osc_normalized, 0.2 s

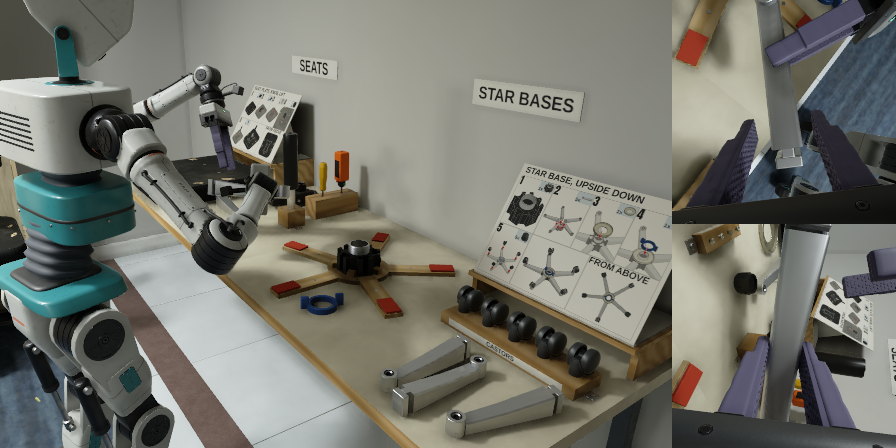R 474 -159 223, 60 73 -33, 30 18 94, 30. L 453 -70 289, -14 -42 -90, -81 -47 34, 56. Base. Camera -556 -1269 692, 73 58 -35, 63 -78 1

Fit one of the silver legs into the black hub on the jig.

[0.000, 0.000, 0.000, 0.000, 0.000, 0.000, 0.68, -0.034, -0.031, -0.142, 0.000, 0.000, 0.000, 0.13, 0.000, 0.000, 0.000]
